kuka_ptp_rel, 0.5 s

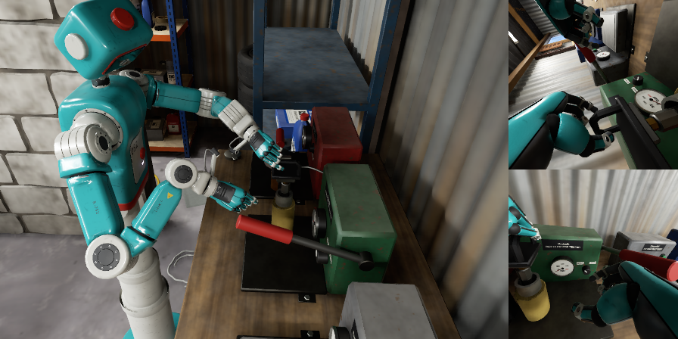R joints 21 40 -15 137 22 -83 90, 362 -137 206, 45 54 -72, 80 -59 6, 21, tips 10 10 82, 10 52 83, 4 28 49, -7 27 43, -14 26 39. L joints 72 23 -67 101 36 -49 -17, 434 -46 239, 78 -3 -62, -11 98 -17, 18, tips 9 -11 82, 10 -51 83, 4 -28 48, -7 -27 43, -14 -25 39. Torso joints 440. Camera 399 -758 720, -3 82 -57, 100 4 1

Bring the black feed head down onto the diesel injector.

R: PTP_REL {A1 -0.15, A2 0.07, A3 0.10, A4 0.25, A5 -0.01, A6 -0.07, A7 0.08}
R: GRIP(20.4)
L: PTP_REL {A1 3.77, A2 5.45, A3 3.93, A4 16.12, A5 3.61, A6 -12.15, A7 5.95}
L: GRIP(25.7)
L: SET_thumb({thumb_x 0.1, thumb_y 3.6, thumb_z 0.1})
L: SET_index({index_x 0.1, index_y -4.7, index_z 0.0})
L: SET_middle({middle_x 0.0, middle_y -0.4, middle_z -0.4})
L: SET_little({little_x -0.1, little_y -0.3, little_z 1.0})
